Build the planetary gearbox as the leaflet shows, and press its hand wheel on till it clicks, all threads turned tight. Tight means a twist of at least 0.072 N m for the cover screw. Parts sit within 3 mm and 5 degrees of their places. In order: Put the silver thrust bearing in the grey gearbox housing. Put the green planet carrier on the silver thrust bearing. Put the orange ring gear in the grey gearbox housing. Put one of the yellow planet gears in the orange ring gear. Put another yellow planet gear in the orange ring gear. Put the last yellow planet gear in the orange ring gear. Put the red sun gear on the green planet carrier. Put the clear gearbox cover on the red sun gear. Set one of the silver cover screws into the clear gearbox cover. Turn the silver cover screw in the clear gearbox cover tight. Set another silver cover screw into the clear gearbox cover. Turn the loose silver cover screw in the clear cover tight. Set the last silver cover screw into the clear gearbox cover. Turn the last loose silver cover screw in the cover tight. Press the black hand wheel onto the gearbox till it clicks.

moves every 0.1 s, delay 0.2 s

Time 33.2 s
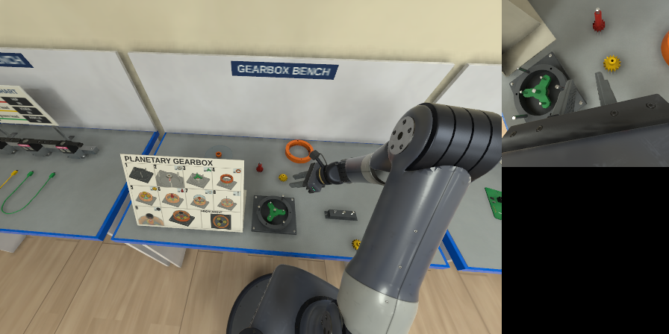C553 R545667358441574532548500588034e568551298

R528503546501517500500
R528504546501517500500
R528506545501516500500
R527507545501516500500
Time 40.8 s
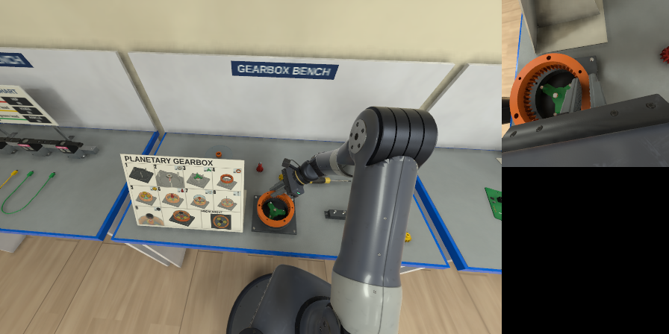C553 R523673346433574494491501600015e557557306

R501504499
R501504499
R501504499
R501505499
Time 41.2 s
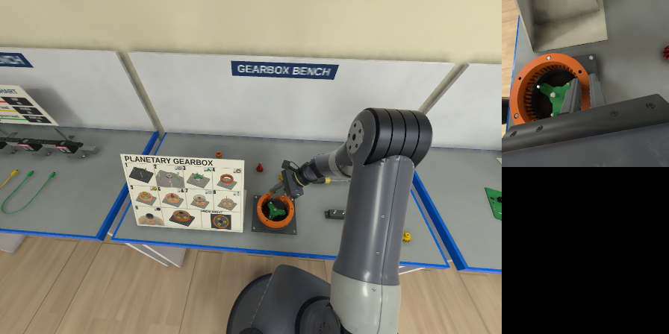C553 R523676346433574494491501600015e557559308

R501504499
hold
R501499499
hold
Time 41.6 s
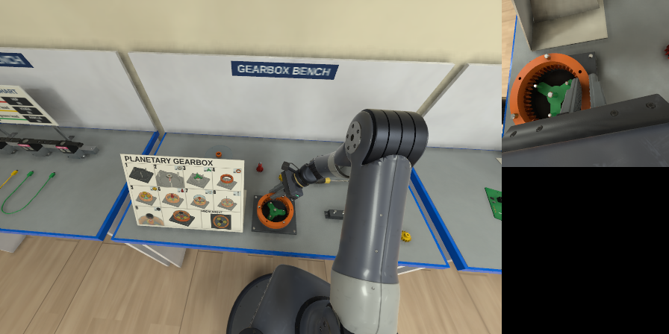C553 R523677346433574494491500600015e558560309

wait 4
R501499499500500500510
R501499499500500500505
hold
hold
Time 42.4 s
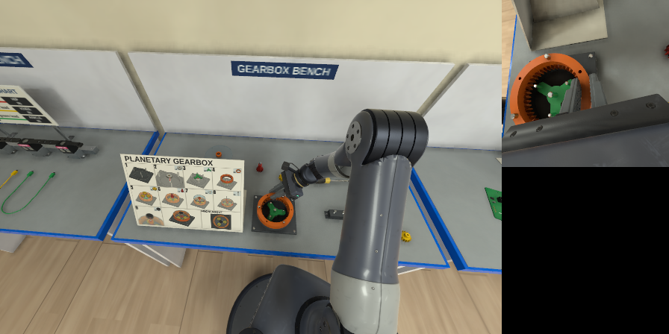C553 R523677346433574494491500600021e558560308

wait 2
R500490499
R501481500500501500514
R504479503500506500500
R507482507500511500500
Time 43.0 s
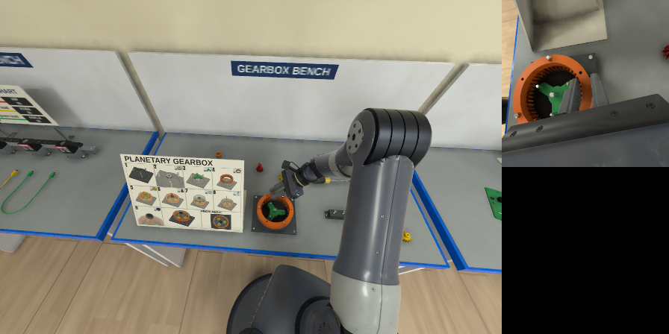C553 R520672346433574493490501600020e555556308

R509489511500515499500
R511495513500517499500
R512499514500518500500
R513500514500518500500
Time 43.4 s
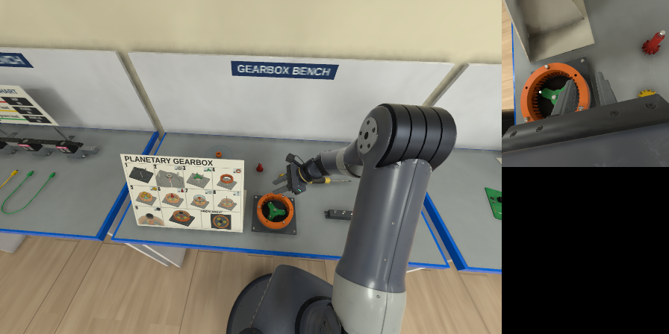C553 R526669350434575506510501600034e558553303

R513501514500518499500
R513502514500518499500
R512503514500518499500
R513503514500518499500
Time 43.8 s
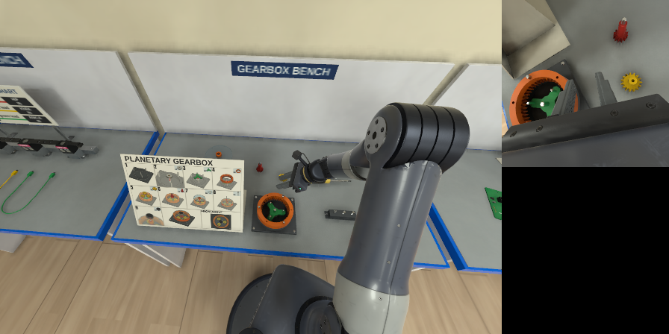C553 R531669356438575523536501593034e560552301

R513503514501518499500
R513503513501518499500
R513504513500518500500
R513505513500518500500
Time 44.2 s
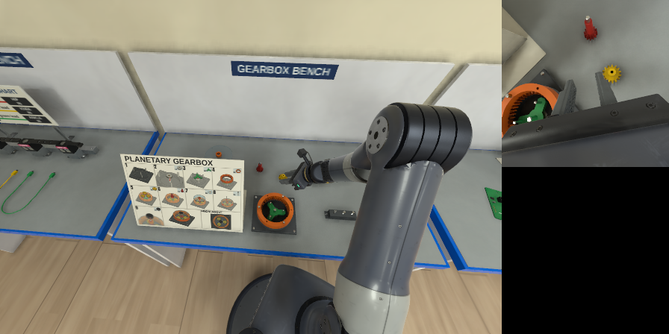C553 R537671363448576539560500580034e560552301

R513505512500517499500
R511504510500514499500
R507502506500509499500
R503500501
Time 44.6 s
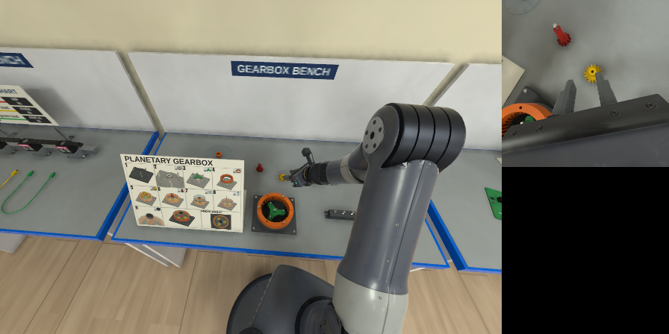C553 R542673368460576551578500562034e560553301

hold
hold
R496506505
R492514510500500501500
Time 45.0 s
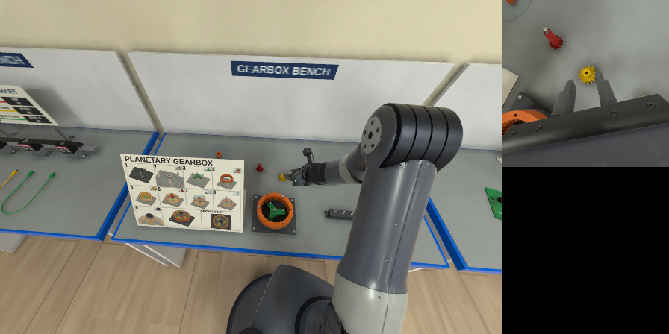C553 R543674370463577553582499558034e559553302

R491518512
R492517511
R493515509
R495511506
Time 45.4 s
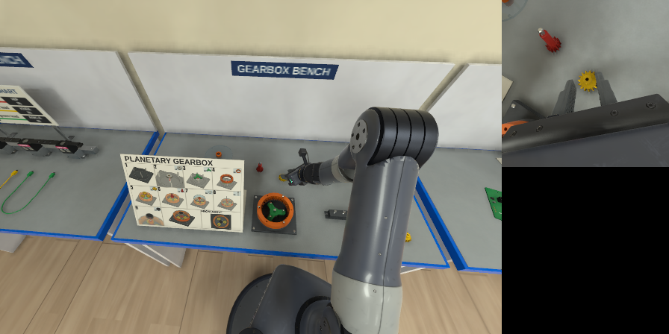C553 R540680374463577552582500558034e558558306

R498505503
hold
hold
R500499498500500500473
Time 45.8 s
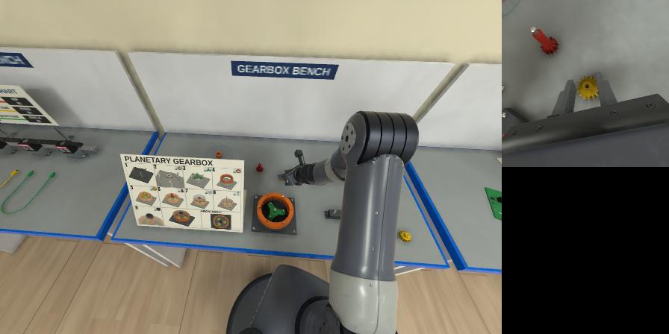C553 R535682377462577552581500559034e555560311

hold
hold
R501499499
hold
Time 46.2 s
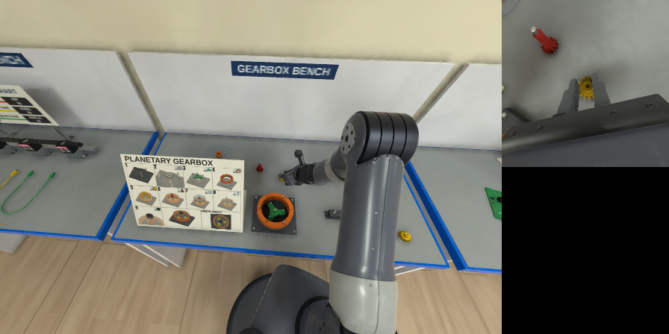C553 R538684376463577552582500558018e557562311

hold
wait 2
R499490497
R498480494500499500500
R493473483500497500500
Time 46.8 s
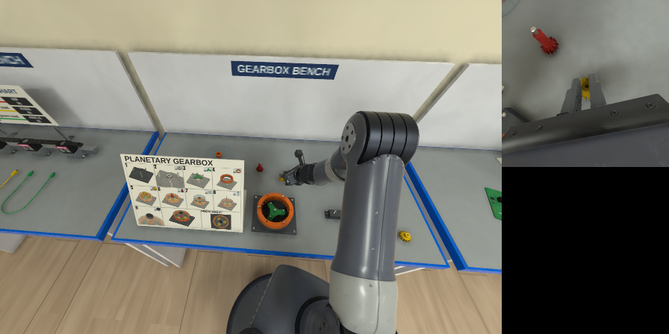C553 R538684376463577552582500558015e557562311

R487471470500496500500
R482471462500494500500
R480474459500493500500
R480479456500492500500
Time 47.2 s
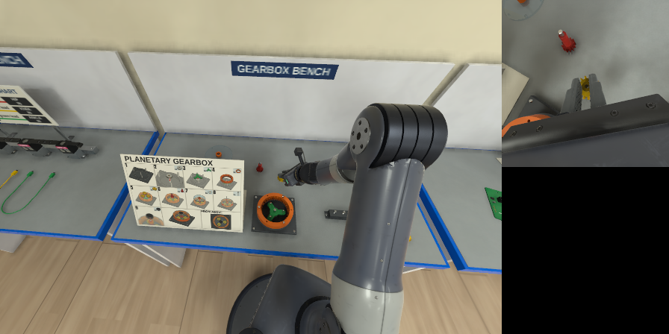C553 R531670368460577550578500562015e553550303

R479484453500492500500
R479493454500491500500
R481502459500491501500
R487510473500494501500
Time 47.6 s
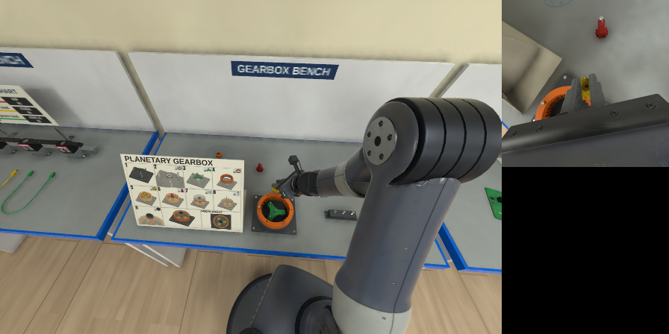C553 R525664349456577546572499570015e551542290

R495513488500497500500
R499509496
hold
hold
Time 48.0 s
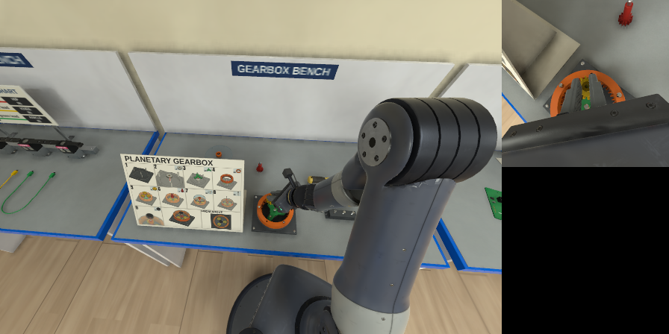C553 R520668339452577543566500575015e549542290

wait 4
R501501499
R501503499500502500500
R500505500
R500505500
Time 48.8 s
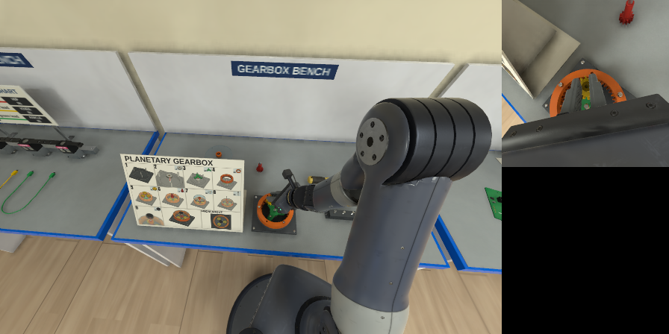C553 R520669339452577543566499575015e549543290

R500505499
R501504499
R501504499
R501505499
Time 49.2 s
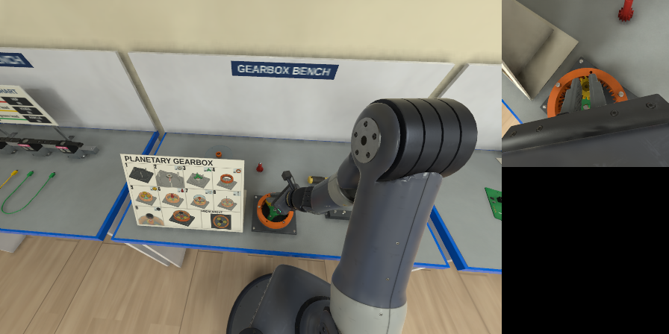C553 R520671339453577543567500574015e549544293

R500505499
R500505499
R500505500
R501505500
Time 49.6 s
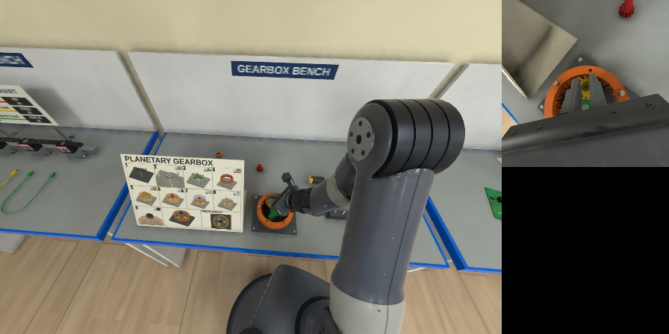C553 R520674339453577543567500574015e549546295

R501504499
R501504499
R500504499
hold
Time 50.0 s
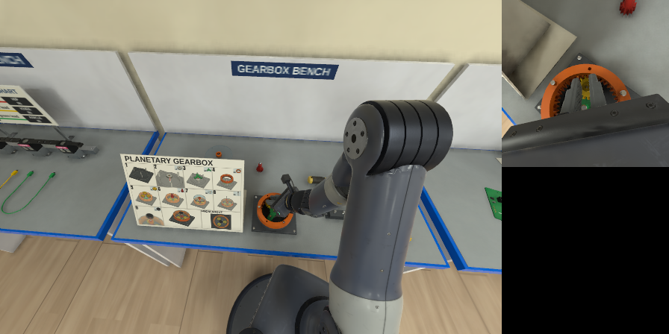C553 R520676339452577543567500574015e549548297

hold
R500499499
hold
hold
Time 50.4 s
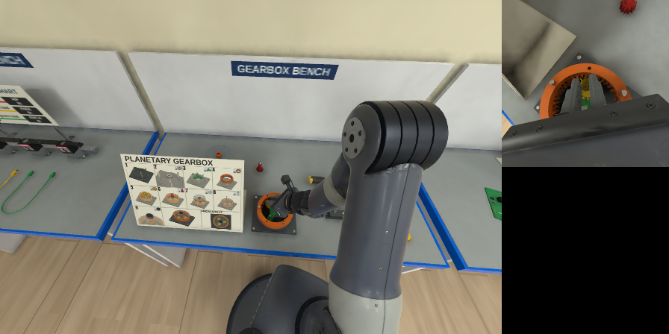C553 R520677339452576543567500574015e549548298

hold
R501500500500500500510
R501500500500500500504
hold
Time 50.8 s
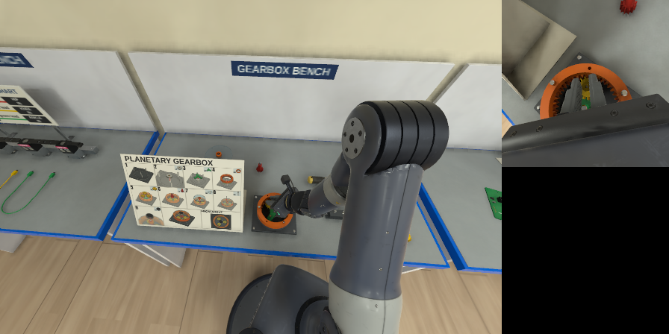C553 R520676339453577543567500574015e548548298

hold
hold
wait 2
R501490498
R503482497500501500515
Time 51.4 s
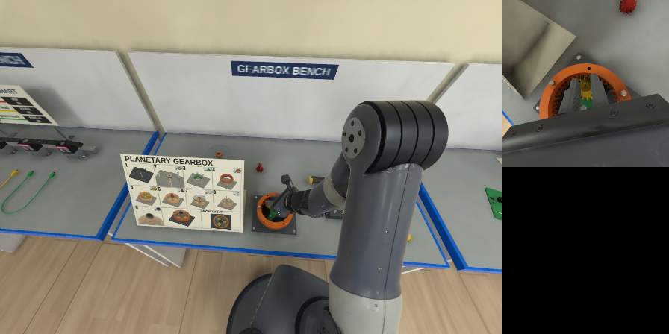C553 R520677339453577543567500574019e549548298

R515479491500502500500
R529480483499504500500
R541484477499506499500
R545491475499508499500
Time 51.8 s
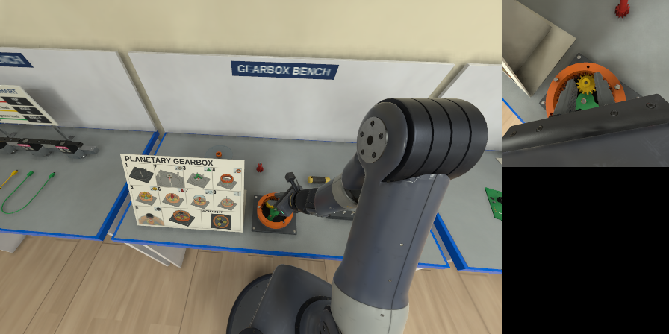C553 R525670337454577544569500573034e550543292

R547496474499509499500
R547498474498510498500
R548499474498511498500
R548501473498513499500
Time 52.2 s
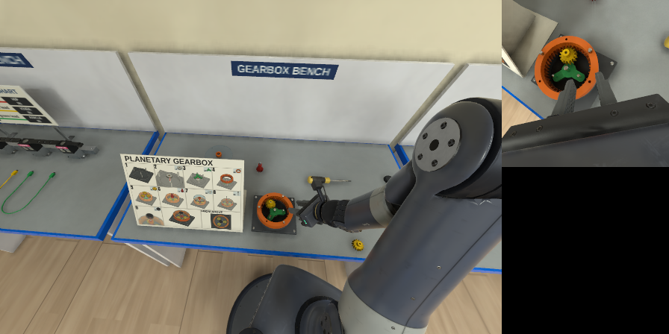C553 R544666326460578548577500564034e560538281

R548503473498514499500
R548504473498514498500
R548505474498515498500
R548506473498516499500
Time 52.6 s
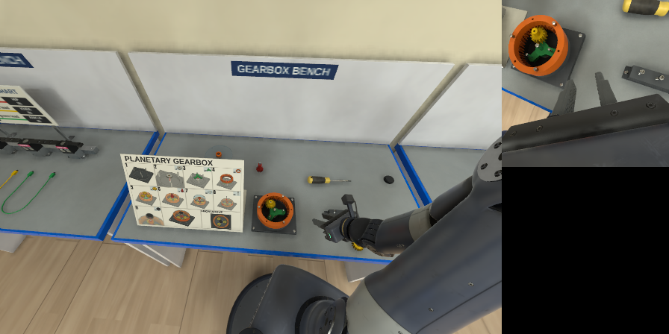C553 R564666315471580553588500548034e571536273

R548508473498516499500
R548510474498516499500
R546511475498516499500
R541511477498514499500
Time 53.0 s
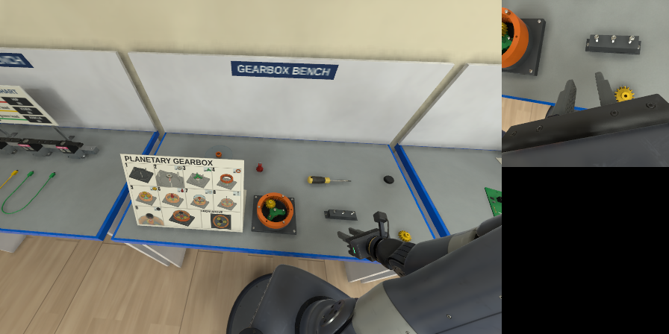C553 R584669303485581556597500526034e583537265

R532509482498511500500
R522506488499507500500
R511503494499504499500
hold
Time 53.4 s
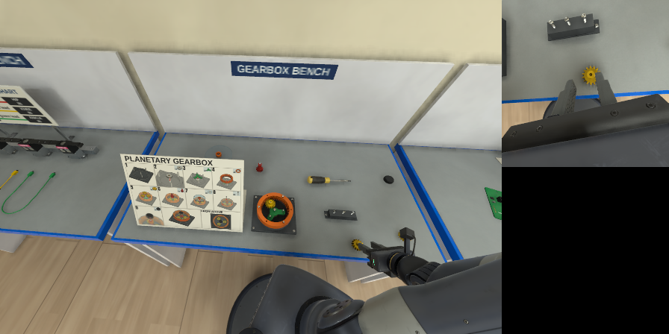C553 R599673295495583556600501508034e593540258

hold
R500499499500500500500
hold
R498504503500502500500
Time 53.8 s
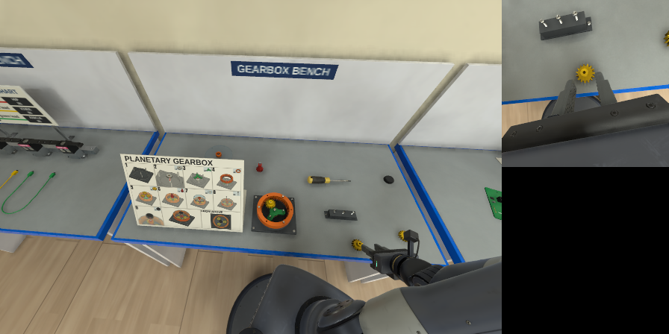C553 R601674294497583556600500506034e594541257

R496511510500505500500
R496517514500506500500
R497521514
R499520512
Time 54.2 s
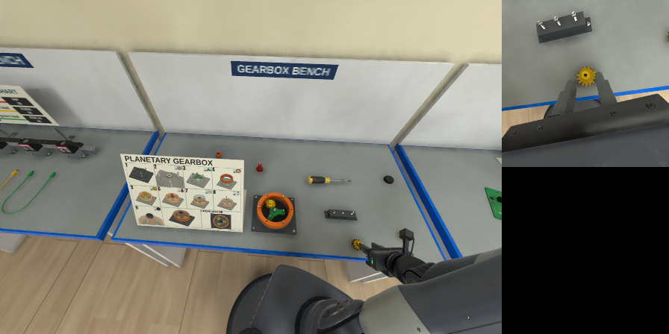C553 R600677296499583556600500501034e596543260

R500515509
R499509506
hold
hold
